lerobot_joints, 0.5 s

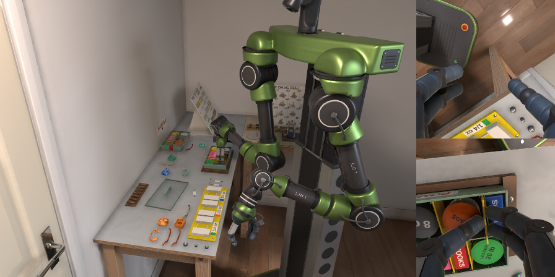R joints 71 -21 127 -25 -83 -133, 133 -491 56, 5 9 -99, 51 85 10, 1, tips 0 -10 145, 12 8 146, -12 8 146. L joints -33 -30 139 -29 -81 -135, 302 140 97, 0 0 -100, 97 25 0, 52, tips 0 35 145, 12 -34 147, -12 -34 147. Torso joints 697. Base. Camera 700 914 893, -30 -86 -42, -94 33 -1
{"right_j1.pos": 71.5, "right_j2.pos": -20.7, "right_j3.pos": 127.2, "right_j4.pos": -25.4, "right_j5.pos": -83.4, "right_j6.pos": -132.8, "right_grip.pos": 1, "right_thumb_x.pos": 0.0, "right_thumb_y.pos": -9.8, "right_thumb_z.pos": 144.8, "right_index_x.pos": 11.5, "right_index_y.pos": 8.1, "right_index_z.pos": 146.5, "right_middle_x.pos": -11.5, "right_middle_y.pos": 8.1, "right_middle_z.pos": 146.4, "left_j1.pos": -32.7, "left_j2.pos": -29.8, "left_j3.pos": 138.9, "left_j4.pos": -28.6, "left_j5.pos": -80.6, "left_j6.pos": -135.3, "left_grip.pos": 42, "left_thumb_x.pos": 0.0, "left_thumb_y.pos": 35.4, "left_thumb_z.pos": 145.4, "left_index_x.pos": 11.5, "left_index_y.pos": -34.2, "left_index_z.pos": 146.6, "left_middle_x.pos": -11.5, "left_middle_y.pos": -34.2, "left_middle_z.pos": 146.6, "t1.pos": 696.7, "forward.pos": 0.0, "left.pos": 0.0, "turn_left.pos": 0.0}

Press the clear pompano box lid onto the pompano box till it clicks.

{"right_j1.pos": 71.4, "right_j2.pos": -20.3, "right_j3.pos": 128.4, "right_j4.pos": -25.3, "right_j5.pos": -84.9, "right_j6.pos": -133.5, "right_grip.pos": 5, "right_thumb_x.pos": 0.0, "right_thumb_y.pos": -11.6, "right_thumb_z.pos": 144.9, "right_index_x.pos": 11.5, "right_index_y.pos": 11.5, "right_index_z.pos": 146.5, "right_middle_x.pos": -11.5, "right_middle_y.pos": 11.5, "right_middle_z.pos": 146.4, "left_j1.pos": -32.7, "left_j2.pos": -29.8, "left_j3.pos": 138.9, "left_j4.pos": -28.6, "left_j5.pos": -80.6, "left_j6.pos": -135.3, "left_grip.pos": 42, "left_thumb_x.pos": 0.0, "left_thumb_y.pos": 35.6, "left_thumb_z.pos": 145.4, "left_index_x.pos": 11.5, "left_index_y.pos": -33.8, "left_index_z.pos": 146.5, "left_middle_x.pos": -11.5, "left_middle_y.pos": -33.8, "left_middle_z.pos": 146.6, "t1.pos": 696.7, "forward.pos": 0.0, "left.pos": -0.2, "turn_left.pos": 0.0}
